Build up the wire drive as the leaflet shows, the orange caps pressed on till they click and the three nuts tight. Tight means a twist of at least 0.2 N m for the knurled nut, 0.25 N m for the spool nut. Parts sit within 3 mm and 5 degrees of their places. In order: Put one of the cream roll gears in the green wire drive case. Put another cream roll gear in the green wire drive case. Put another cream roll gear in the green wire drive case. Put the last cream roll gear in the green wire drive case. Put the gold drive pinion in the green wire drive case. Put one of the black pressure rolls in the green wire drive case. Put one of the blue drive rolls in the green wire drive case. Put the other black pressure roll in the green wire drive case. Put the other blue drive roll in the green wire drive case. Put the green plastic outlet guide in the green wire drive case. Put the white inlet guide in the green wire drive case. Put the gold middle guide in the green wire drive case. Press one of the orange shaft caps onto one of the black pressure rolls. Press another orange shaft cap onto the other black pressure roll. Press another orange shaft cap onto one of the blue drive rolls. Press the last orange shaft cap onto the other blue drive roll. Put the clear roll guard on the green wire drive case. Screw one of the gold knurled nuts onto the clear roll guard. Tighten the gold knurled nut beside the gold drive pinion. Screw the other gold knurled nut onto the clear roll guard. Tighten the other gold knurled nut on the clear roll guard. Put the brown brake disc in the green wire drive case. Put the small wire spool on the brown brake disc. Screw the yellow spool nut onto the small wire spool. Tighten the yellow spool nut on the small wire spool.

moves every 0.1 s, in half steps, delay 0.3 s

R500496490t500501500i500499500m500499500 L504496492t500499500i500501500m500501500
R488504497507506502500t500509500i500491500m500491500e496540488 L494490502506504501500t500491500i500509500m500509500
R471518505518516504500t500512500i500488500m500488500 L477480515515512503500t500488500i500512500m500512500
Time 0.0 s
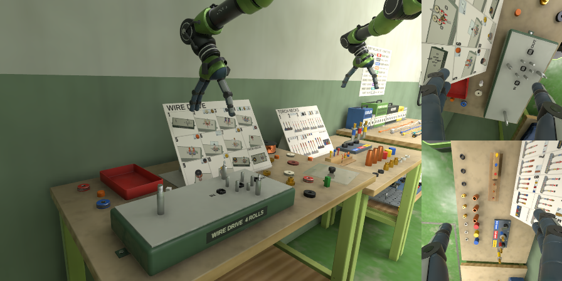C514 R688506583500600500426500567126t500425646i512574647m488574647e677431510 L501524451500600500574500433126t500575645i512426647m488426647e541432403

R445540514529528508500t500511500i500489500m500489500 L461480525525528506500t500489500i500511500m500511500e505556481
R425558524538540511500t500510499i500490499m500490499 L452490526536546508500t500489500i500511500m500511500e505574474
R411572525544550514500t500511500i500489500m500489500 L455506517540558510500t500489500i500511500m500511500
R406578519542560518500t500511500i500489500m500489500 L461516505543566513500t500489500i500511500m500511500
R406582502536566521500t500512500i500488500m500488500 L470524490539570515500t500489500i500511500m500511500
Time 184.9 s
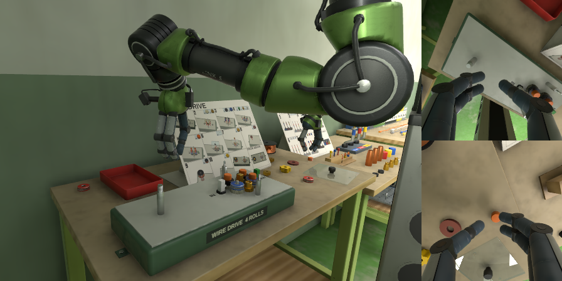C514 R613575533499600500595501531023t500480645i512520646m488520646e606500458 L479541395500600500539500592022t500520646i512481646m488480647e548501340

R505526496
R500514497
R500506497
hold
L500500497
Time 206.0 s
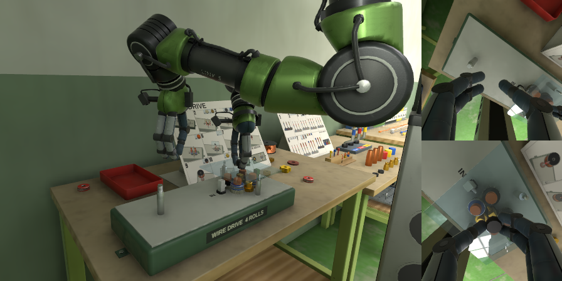C514 R521556422500600503487497599016t500484644i512518646m488517646e605503435 L479541395500600500539500592022t500520646i512481646m488480647e548501340

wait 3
Rt500508497i500493497m500491497
Rt500502499i500498499m500498499
Rt500499500i500501500m500501500
R502500499t500498500i500502500m500502500
Rt500497500i500503500m500503500
Rt500496500i500504500m500504500
Rm500504500
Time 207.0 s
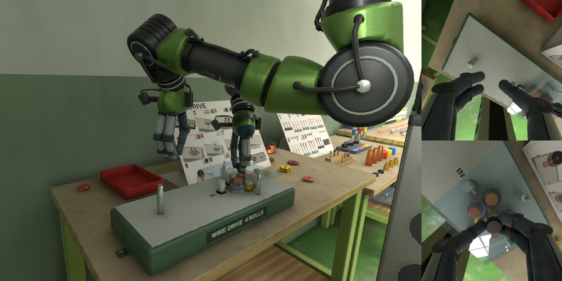C514 R521558422500600503487497599020t500483644i512520646m488519647e605503435 L479541395500600500539500592022t500520646i512481646m488480647e548501340

Rt500497500i500501500
Rt500497501i500500501m500502500
Rt500497501i500500501
R504490502t500497501
R505470506497502500500i500501500
R513456520493506500500
R528456549494510499500
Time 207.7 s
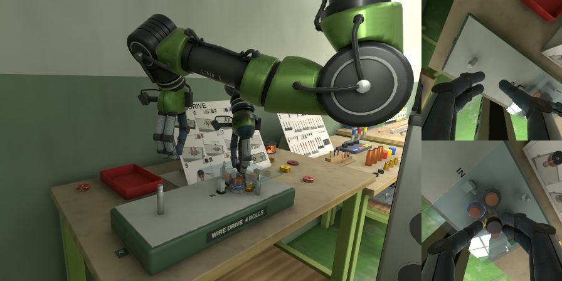C514 R521558422500600503487497599029t500477645i512523646m488523647e605503435 L479541395500600500539500592022t500520646i512481646m488480647e548501340

R543468576496518501500
R550480585500526500500
R550490585500534500500
R550494585502538499500
R549498588503542500500
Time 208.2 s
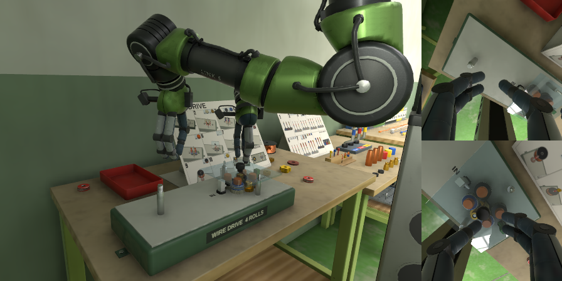C514 R524551428500600500492500600032t500475645i512524646m488524647e608503434 L479541395500600500539500592022t500520646i512481646m488480647e548501340

R553498593503546500500
R554500597503546500500
R556506600502546499500
R555514599502546499500
R553522593502548499500
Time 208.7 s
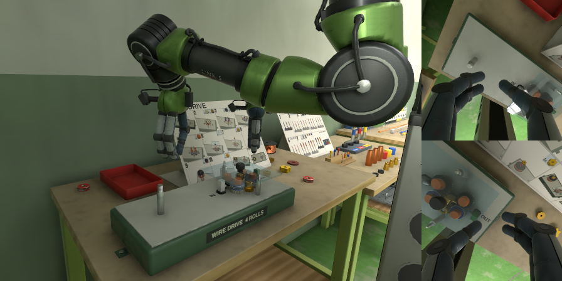C514 R535550447500600500519500598032t500475645i512524646m488524647e616501427 L479541395500600500539500592022t500520646i512481646m488480647e548501340

R549534588502544499500
R548552586
R546568583
R541582574503498500500
R533586560503492500500
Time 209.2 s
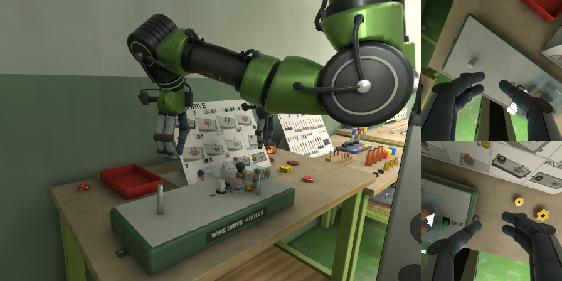C514 R546553466500600499550501586032t500475645i512524646m488524647e614501419 L479541395500600500539500592022t500520646i512481646m488480647e548501340

R524576542502490499500
R517560525502492499500
R510534513
hold
R503504500
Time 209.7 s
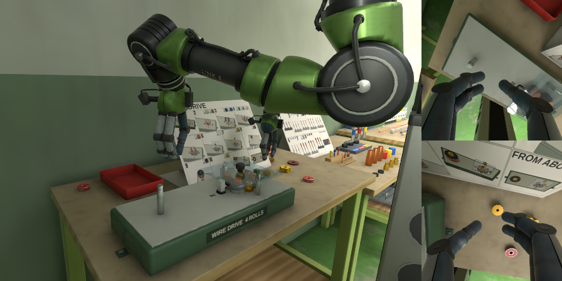C514 R554569481500600500552501585032t500475645i512524646m488524647e606502422 L479541395500600500539500592022t500520646i512481646m488480647e548501340

hold
hold
R500522500
R500542500
R500552500
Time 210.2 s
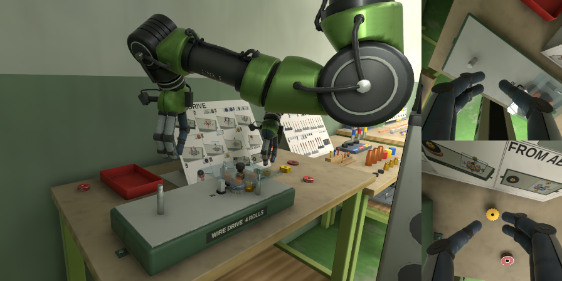C514 R555573483500600500551500586032t500475645i512524646m488524647e605502423 L479541395500600500539500592022t500520646i512481646m488480647e548501340

R502550499
R502540499
R503528498
R502516499
hold
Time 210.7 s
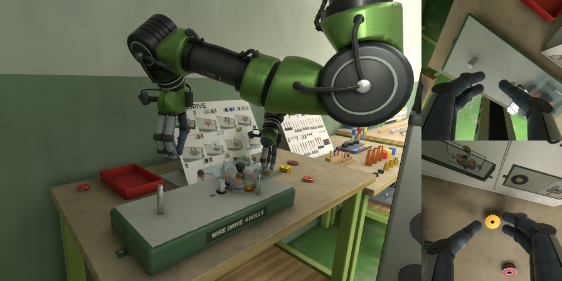C514 R555582483500600500551500586032t500475645i512524646m488524647e604503425 L479541395500600500539500592022t500520646i512481646m488480647e548501340

hold
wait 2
Rt500505500i500496500m500495500
hold
Rt500505500i500496500m500495500
Rt500505500i500496500m500495500
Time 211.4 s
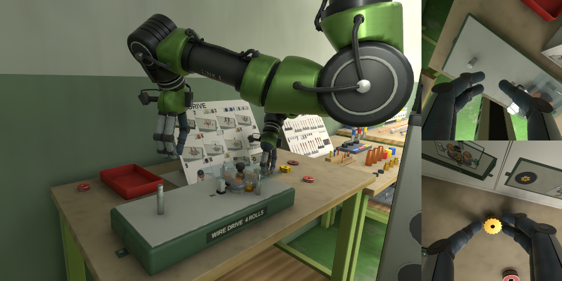C514 R555585483500600500551500586032t500475645i512524646m488524647e604503426 L479541395500600500539500592022t500520646i512481646m488480647e548501340

Rt500505500i500496500m500495500
Rt500501500i500496500m500499500
Ri500496500
Rt500499499i500499500
Rt500506498i500498499m500495498
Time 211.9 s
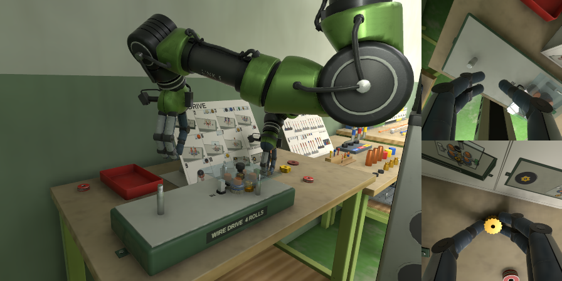C514 R555585483500600500551500586020t500481646i512519646m488518647e604503426 L479541395500600500539500592022t500520646i512481646m488480647e548501340

Rt500510497i500496499m500492498
R500488493500498500500t500510497i500496498
R496468485500496500500i500495498
R491444469500494500500
R488422451500492500500m500492497
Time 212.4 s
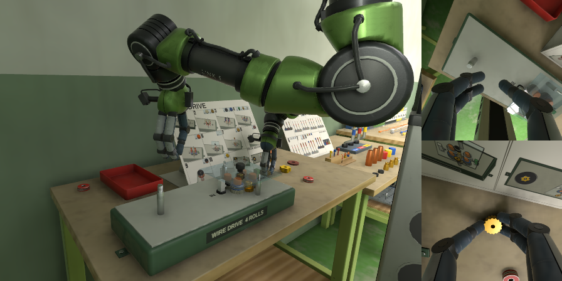C514 R555585483500600500551500586018t500482645i512517646m488518647e604503426 L479541395500600500539500592022t500520646i512481646m488480647e548501340

R484406437500488500500
R481396426498486501500
R478394419498484501500t500509497i500494498m500491497
R475400411498484501500t500510497i500493498m500490497
R473414405500478500500t500511496i500492497
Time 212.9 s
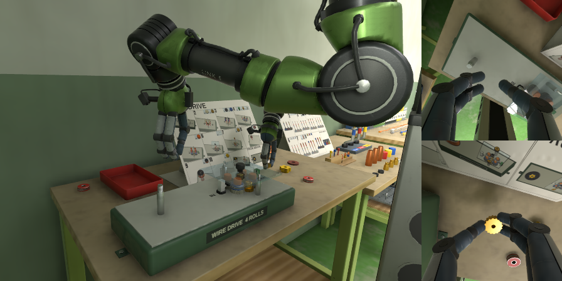C514 R552573476500600501547499588017t500483645i512517646m488518647e608502421 L479541395500600500539500592022t500520646i512481646m488480647e548501340

R472432401497468500500
R471454396497460500500
R470472395497454500500
R470488392498452501500
R469496393498452501500
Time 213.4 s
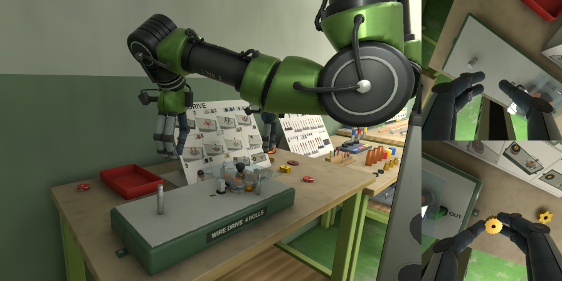C514 R547554458500600501533499594017t500483645i512517646m488518647e618500418 L479541395500600500539500592022t500520646i512481646m488480647e548501340

R469502390498454501500
R467504384500456500500
R465508381501458502500
R463510379501460502500
R468514389501464502500
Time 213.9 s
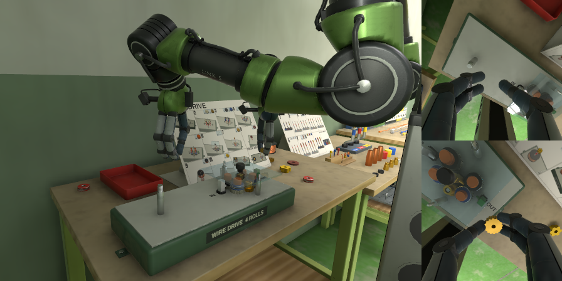C514 R540550436500600501501499600017t500483645i512517646m488518647e623500428 L479541395500600500539500592022t500520646i512481646m488480647e548501340

R474514409501470502500
R483514438501480502500
R492510466
hold
hold
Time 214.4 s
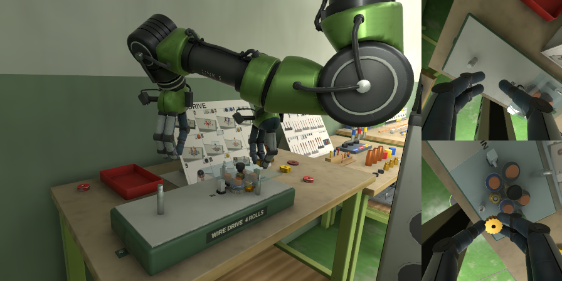C514 R533552413499600503474497596017t500483645i512517646m488518647e615502437 L479541395500600500539500592022t500520646i512481646m488480647e548501340

hold
hold
R499500498
R497504500
R497506500
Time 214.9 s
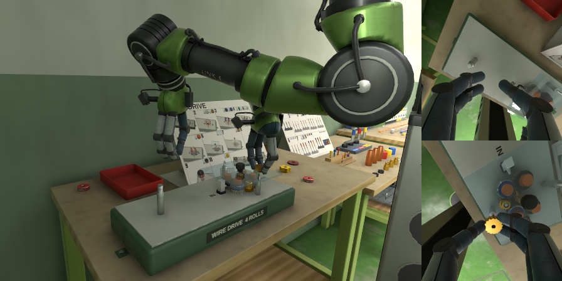C514 R532554409499600503469496595017t500483645i512517646m488518647e612502437 L479541395500600500539500592022t500520646i512481646m488480647e548501340

R498510501
R500512500
R500514500
R502514499
R502514499t500510497m500489496
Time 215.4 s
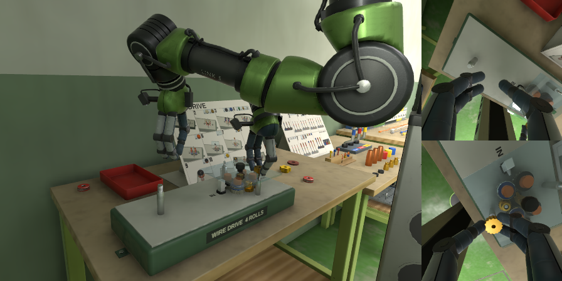C514 R531555409499600503469497595017t500483645i512517646m488518647e612502437 L479541395500600500539500592022t500520646i512481646m488480647e548501340

hold
hold
hold
Rt500507498i500495499m500493498
Rt500502499i500498499m500498499
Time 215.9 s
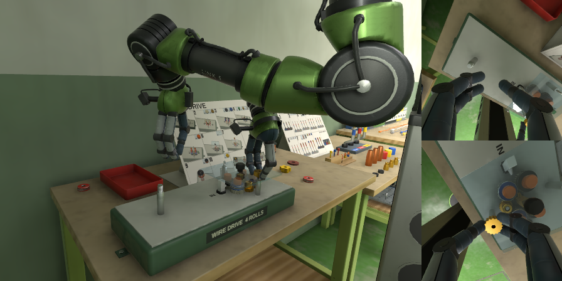C514 R531558409499600503469497595017t500483645i512517646m488517647e612502437 L479541395500600500539500592022t500520646i512481646m488480647e548501340

Rt500499500i500501500m500501500
Rt500498500i500502500m500502500
Rt500497500i500503500m500503500
Rt500498500i500502500m500502500
hold
Rt500499500
R506500501t500499500
R523502510496500501500
R535502519492500499500
R532502529
R511500527
R484500515
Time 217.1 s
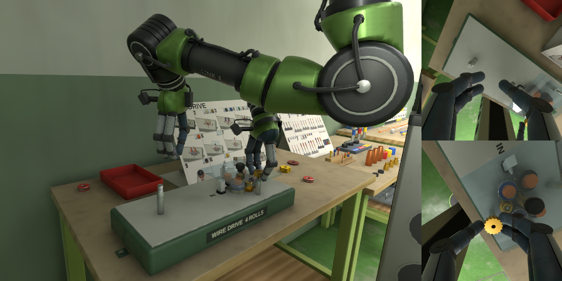C514 R532558409499600503469497595025t500479645i512520646m488521647e613502437 L479541395500600500539500592022t500520646i512481646m488480647e548501340

R458500497
R439500483
R429498473
R445500461
R476500455t500507499i500501501
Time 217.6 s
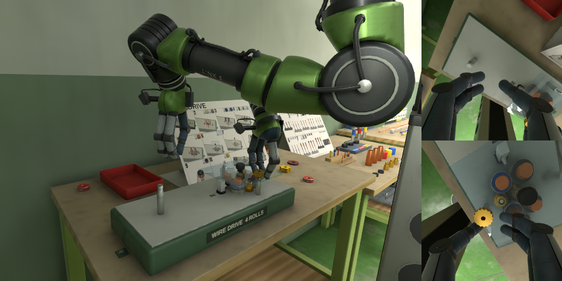C514 R534558413500600499469501595027t500476646i512520646m488521647e614502436 L479541395500600500539500592022t500520646i512481646m488480647e548501340

R525500471t500502500
R563498497
R590498519t500499500
R591500531m500496499
R549500538m500493498
